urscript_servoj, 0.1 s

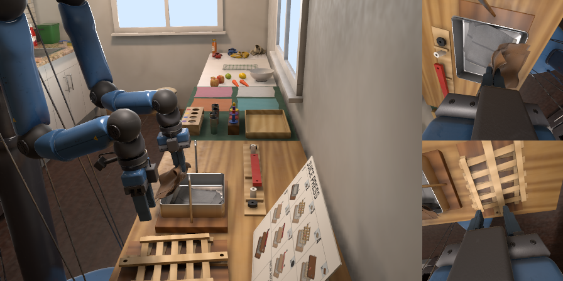R joints 26 -3 117 4 -106 -24, 401 -355 192, 14 0 -99, -1 -100 0, 46. L joints -40 14 89 -6 -96 -51, 453 -65 157, 16 0 -99, -99 0 -16, 6. Torso joints 842. Base. Camera 593 -1132 709, -4 92 -40, 100 3 -3
servoj([0.4489, -0.0576, 2.0340, 0.0632, -1.8508, -0.4211]) # right
rq_move(131) # right
servoj([-0.6925, 0.2369, 1.5588, -0.0988, -1.6713, -0.8984]) # left
rq_move(238) # left
set_torso([0.842])
set_base([0.000, 0.000, 0.0000])

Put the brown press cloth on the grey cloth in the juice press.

servoj([-0.6789, 0.2708, 1.4982, -0.1063, -1.6508, -0.9124]) # left
rq_move(237) # left
set_base([0.000, 0.000, -0.0002])
